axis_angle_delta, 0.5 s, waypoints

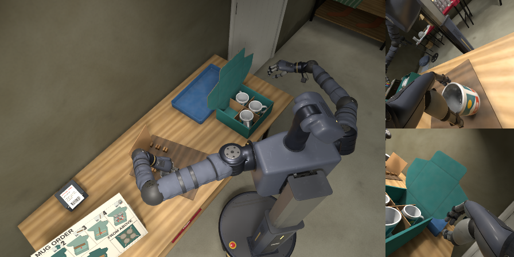R 683 -191 215, 26 51 -82, 36 74 57, 17, tips 15 31 125, 24 63 125, 6 63 125, -10 40 66, -21 39 60. L 234 515 106, 16 -6 -98, 33 94 0, 90, tips 15 5 125, 24 -100 126, 6 -99 126, -10 -40 66, -22 -39 59. Base. Camera -395 408 1451, 54 -5 -84, -17 -98 -6

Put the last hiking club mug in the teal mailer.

right position: 0.0 0.0 0.0; gripper: 1.7; thumb: 0.0 -0.1 0.0; index: 0.0 0.0 0.0; middle: 0.0 0.0 0.0; ring: 0.0 0.0 -0.1; little: 0.0 0.0 0.0
left position: -0.1 0.0 -1.0; rotation: 0.49 -0.82 0.30 0.1; gripper: 9.0; thumb: 0.0 0.0 0.0; middle: 0.0 0.0 0.0; ring: 0.0 -0.1 0.0; little: 0.0 0.0 -0.1
base: 0.0 0.0 0.0
